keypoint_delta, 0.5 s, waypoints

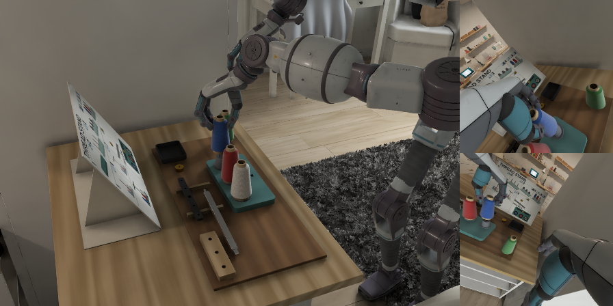R 80 604 1444, -1 100 0, -98 -1 -21, 119, tips 21 -14 152, 30 130 154, 6 130 155. L -29 631 1133, 1 100 0, 98 -1 -18, 33, tips 21 -32 153, 34 -85 154, 9 -85 154. Camera 807, 0 54 84, 100 0 0

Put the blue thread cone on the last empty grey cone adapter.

R500500500t500500500i500500500m500500500 L500552501485501503514501498t501484496i499508498m500508497
